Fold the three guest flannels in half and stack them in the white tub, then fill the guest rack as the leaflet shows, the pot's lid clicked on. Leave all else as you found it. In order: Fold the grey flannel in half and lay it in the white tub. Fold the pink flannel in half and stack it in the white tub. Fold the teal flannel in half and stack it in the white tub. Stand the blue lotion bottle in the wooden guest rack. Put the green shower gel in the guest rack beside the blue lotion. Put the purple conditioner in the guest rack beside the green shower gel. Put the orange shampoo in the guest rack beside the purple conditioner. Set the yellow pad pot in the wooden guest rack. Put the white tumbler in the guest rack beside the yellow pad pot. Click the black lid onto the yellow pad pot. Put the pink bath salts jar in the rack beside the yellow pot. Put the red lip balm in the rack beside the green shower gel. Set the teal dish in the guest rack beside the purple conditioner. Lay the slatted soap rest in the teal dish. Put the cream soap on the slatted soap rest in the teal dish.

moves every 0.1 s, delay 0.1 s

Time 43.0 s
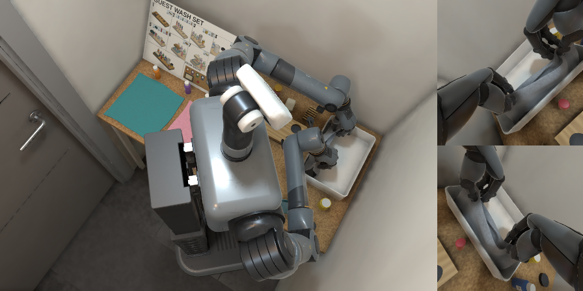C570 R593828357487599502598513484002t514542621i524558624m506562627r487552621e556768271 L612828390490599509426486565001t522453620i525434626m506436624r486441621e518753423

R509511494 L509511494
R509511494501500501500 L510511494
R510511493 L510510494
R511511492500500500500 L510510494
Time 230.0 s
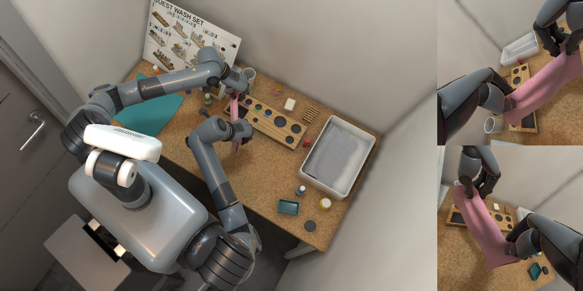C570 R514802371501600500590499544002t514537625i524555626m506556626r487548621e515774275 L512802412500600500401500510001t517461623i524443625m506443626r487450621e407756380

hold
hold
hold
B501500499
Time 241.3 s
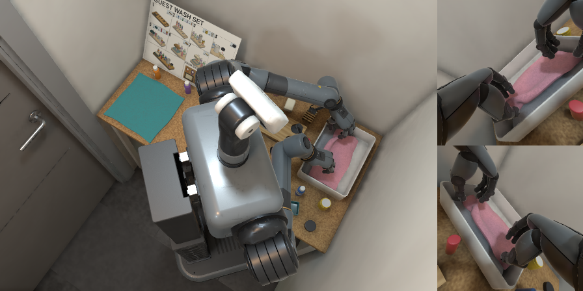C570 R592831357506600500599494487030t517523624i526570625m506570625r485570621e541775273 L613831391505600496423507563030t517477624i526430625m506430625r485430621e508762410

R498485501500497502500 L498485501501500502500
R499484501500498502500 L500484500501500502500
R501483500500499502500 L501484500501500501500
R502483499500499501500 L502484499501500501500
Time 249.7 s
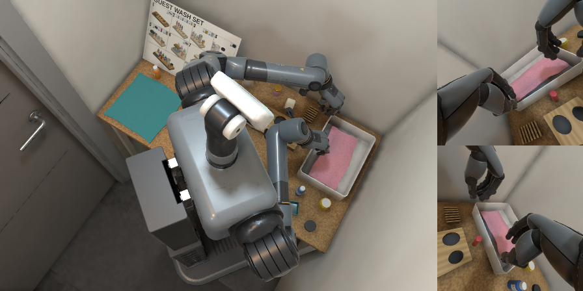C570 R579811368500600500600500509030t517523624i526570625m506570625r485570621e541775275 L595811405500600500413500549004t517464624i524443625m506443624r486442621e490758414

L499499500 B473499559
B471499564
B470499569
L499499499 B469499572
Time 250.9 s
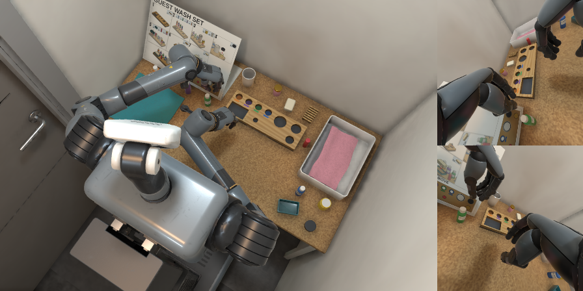C570 R495811386500600500574500567030t517523624i526570625m506570625r485570621e520774290 L485811425500600500401500487004t517464624i524443625m506443624r486442621e395758370

B485500538
B489500528
L503500501 B493500519
R502501501
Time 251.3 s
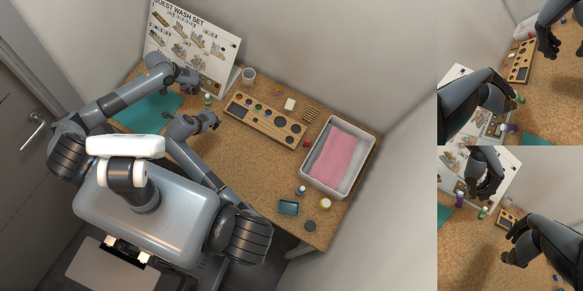C570 R481811383500600500567500574030t517523624i526570625m506570625r485570621e515774291 L467811421500600500403500476004t517464624i524443625m506443624r486442621e381758355

R502501501 L502501501
hold
R501500500
R500499499
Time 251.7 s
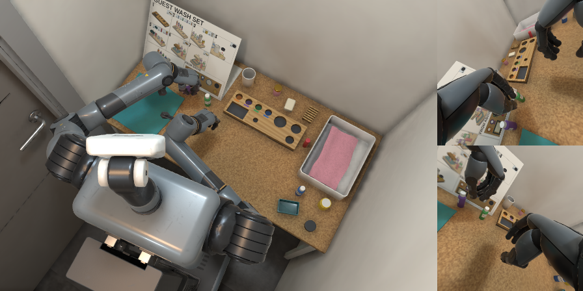C570 R481811384500600500567500575030t517523624i526570625m506570625r485570621e516775291 L467811422500600500403500476004t517464624i524443625m506443624r486442621e381758355

hold
hold
hold
hold
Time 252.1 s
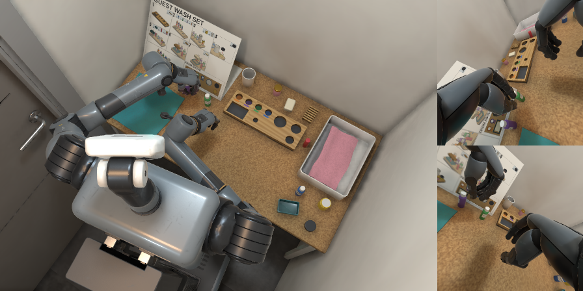C570 R480811384500600500566500575030t517523624i526570625m506570625r485570621e516775291 L467811422500600500403500476004t517464624i524443625m506443624r486442621e381758355

R503500501500498500500t500498500i500502500m500502500r500502500 L499500499500497500500t500502499i500498500m500498500r500499500
R505500502500495500500t500492500i501508500m500508500r499508500 L497500497500494500500t500507499i501493500m500493500r499493500
R508500503500492500500t500488500i501512500m500512500r499512500 L496500496500491500500t500513500i501488500m500487500r499488500
R511501503500490500500r499510500 L495500495500488500500t500517500i502484500m500486500r499484500
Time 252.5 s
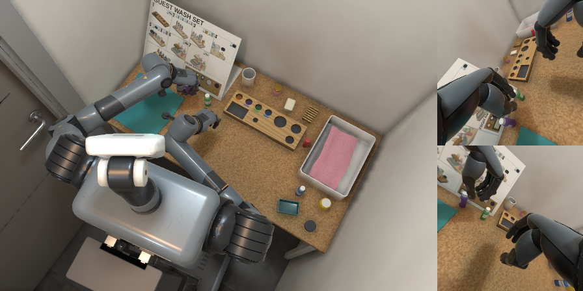C570 R482811385500600500561500579043t517517624i526577625m506577625r485577621e518774291 L465811421500600500405500468016t517469623i525437625m506437624r486436621e380759352

R513501504500489500500e524497500 L494501494500486500500t500518500i502482500m500485500r498483500
R514501505500488500500e527496501 L494501494501485500500t500514500i501486500m500486500r499486500
R513501507500487500500 L494502494501484500500
R513502507500487501500 L494502493500483500500
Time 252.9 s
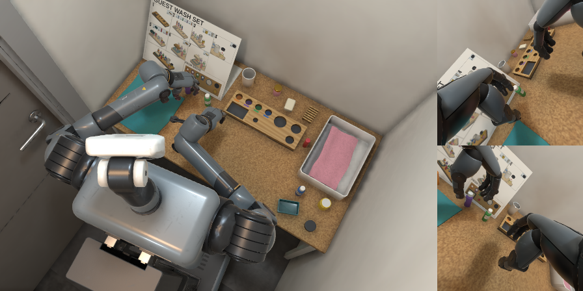C570 R487811386500600500548500588054t517512624i527582625m506582625r484582621e526773291 L463812419500600500413500450050t517487624i527419625m506421624r484419621e378762347

R512502507501487501500 L495502491500484500500
R512502507501487500500 L495502490500484501500
R511502508500487500500 L496503490500484501500
R511503509500487500500 L496503490500484500500
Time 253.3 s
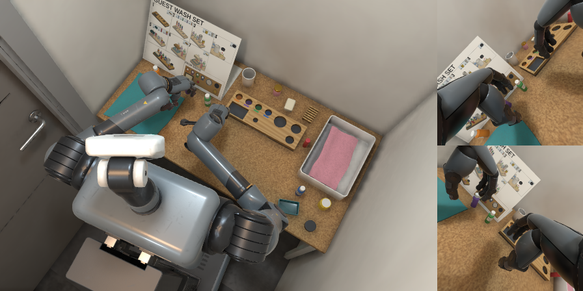C570 R493813390500600500527500596054t517511624i527582625m506582625r484582621e536771290 L460813415500600499431500428055t517489624i527418625m506418624r484417621e379767335

R510504510500487500500 L497504489501484500500
R509504510500487500500 L498504488501484501500
R508504509500487500500 L498504488500484501500
R507503510500487501500 L499504488500484500500
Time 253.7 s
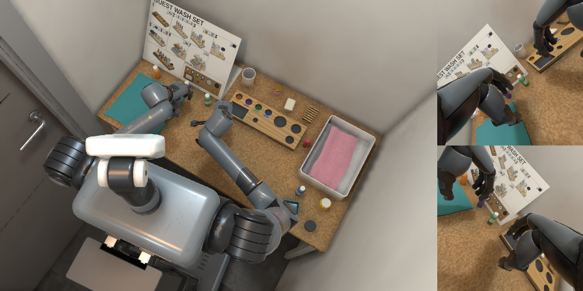C570 R497814394501600500508500600054t517511624i527582625m506582625r484582621e542768292 L459814410500600500450500413055t517489624i527418625m506418624r484417621e383772325

R507504510500487501500 L500505487500484500500
R507505511501487500500e514489509 L501505487500484500500
R505506511500487500500 L501505487500484501500
R504506511500487500500 L502506487500484501500
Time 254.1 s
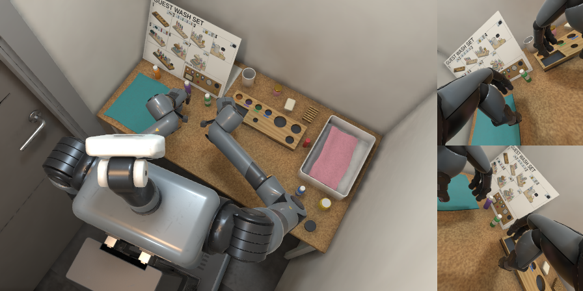C570 R499816399500600500490500600054t517511624i527582625m506582625r484582621e546765295 L459816405501600500470500405055t517489624i527418625m506418624r484417621e388774318

R503506511500487501500 L503506488500484500500
R503506511500487501500 L503507487500484500500
R502507511500487500500 L504507487501484501500e511502491
R501507510500487500500 L505508487500484501500e505501498
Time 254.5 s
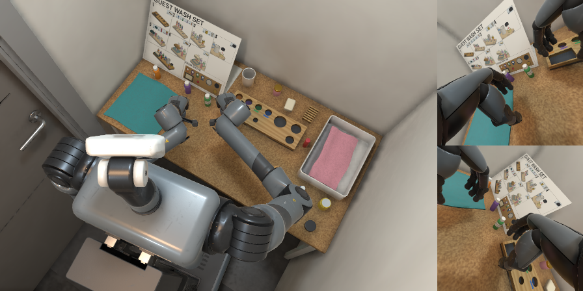C570 R501819403500600500471500596054t517511624i527582625m506582625r484582621e550760301 L460819399500600500494500400055t517489624i527418625m506418624r484417621e395776311

R501507511500486500500 L505507488500484500500e504501502
R501507511500487500500 L505507488500485500500e504501504
R500507510500489501500 L505507489500486500500e503500506
R499505508501491501500 L504506490500488500500e502500508
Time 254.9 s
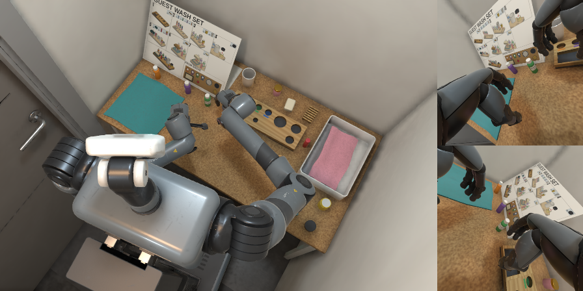C570 R501822408500600499452501588054t517511624i527582625m506582625r484582621e551755308 L462822394500600500518500402055t517489624i527418625m506418624r484417621e397777311

R500503505501493500500 L503504493500492500500e501500507
R500502503500495500500 L502503495500495501500e501500506
R500501502 L501501498500497500500e501500504
hold
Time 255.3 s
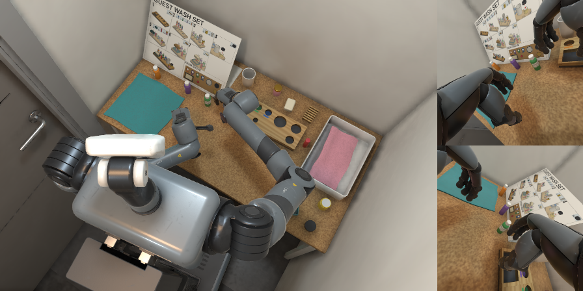C570 R501824410500600500444500583054t517511624i527582625m506582625r484582621e550752312 L464824391500600501529501404055t517489624i527418625m506418624r484417621e398777313

L500500500499500500500
hold
hold
hold
B503500507
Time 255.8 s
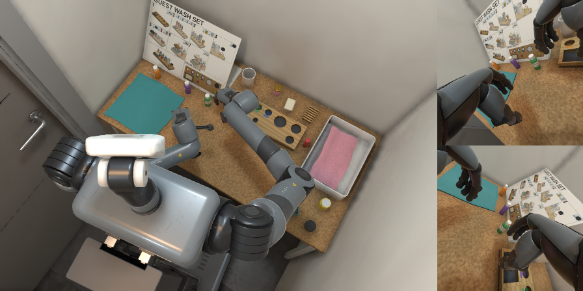C570 R501824410500600500444500583054t517511624i527582625m506582625r484582621e550752312 L464824391500600500530500404055t517489624i527418625m506418624r484417621e398777314

B508500520
R499500501 B513500536
L499501502 B518501549
R498501503 L498501502 B523501560
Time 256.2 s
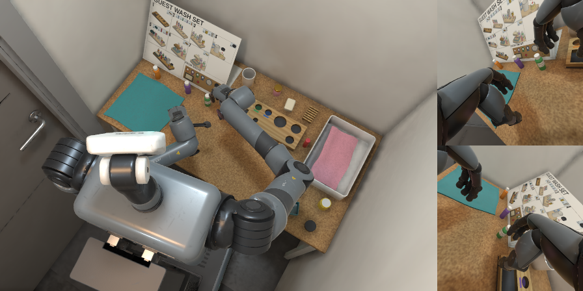C570 R495823415500600500440500580054t517511624i527582625m506582625r484582621e549752320 L459824394500600500534500406055t517489624i527418625m506418624r484417621e397777314

B526502567
B528502572
R499500500 L499500500 B529502574
B528502573
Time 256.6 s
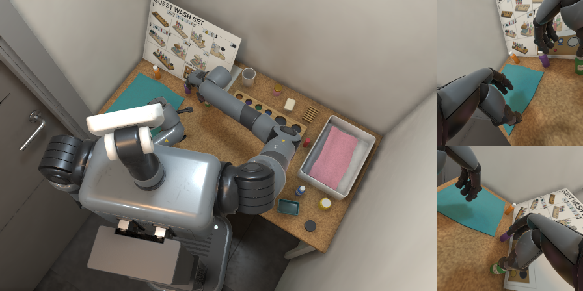C570 R470824431500600500426500567054t517511624i527582625m506582625r484582621e542752348 L439824403500600500552500415055t517489624i527418625m506418624r484417621e394777312

B527502570
B524502563
B520501552
B516501540
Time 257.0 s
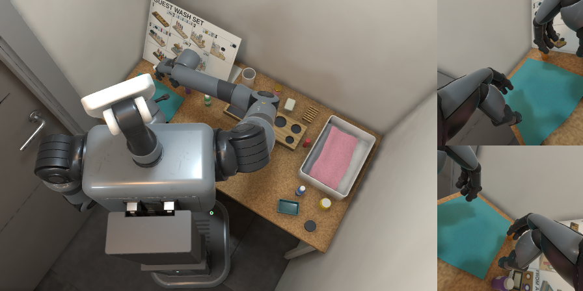C570 R437824443500600500412500548054t517511624i527582625m506582625r484582621e525752380 L413824409500600500570500429055t517489624i527418625m506418624r484417621e390777309

R502499498 L502499498 B511501527
B506501513
R503499499 L502499499
hold
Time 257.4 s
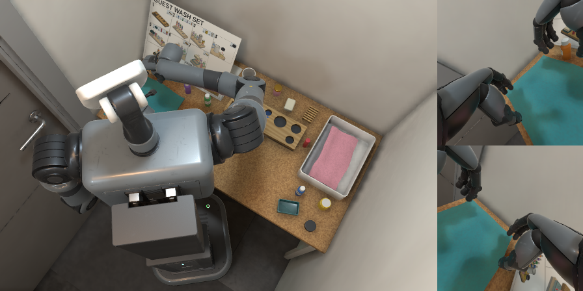C570 R427824445500600500409500542054t517511624i527582625m506582625r484582621e521752387 L405824409500600500575500434055t517489624i527418625m506418624r484417621e390777309

L501499500
hold
hold
R498505500500499500500 L498505501
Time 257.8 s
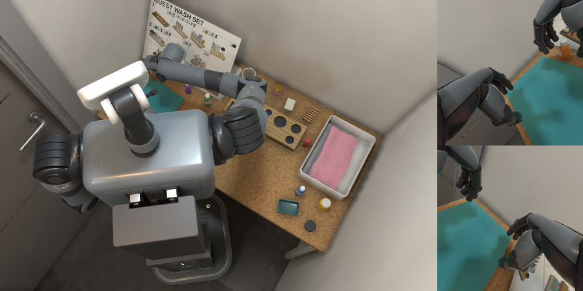C570 R428824445500600500409500542054t517511624i527582625m506582625r484582621e521752387 L406824409500600500575500434055t517489624i527418625m506418624r484417621e390777309

R497511499500497500500 L497510501
R496516498500496500500 L496515502
R495519498500496500500 L496519503500501500500
R495521498500496500500 L496522503
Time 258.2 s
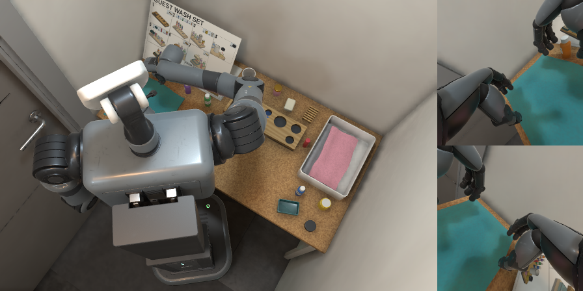C570 R427829445500600500407500538054t517511624i527582625m506582625r484582621e517753387 L405829410500600500575500434055t517489624i527418625m506418624r484417621e389777310

R496522498500497500500 L497522502
R498523499 L499522501
R500522499 L500522500
R501522499 L500522499
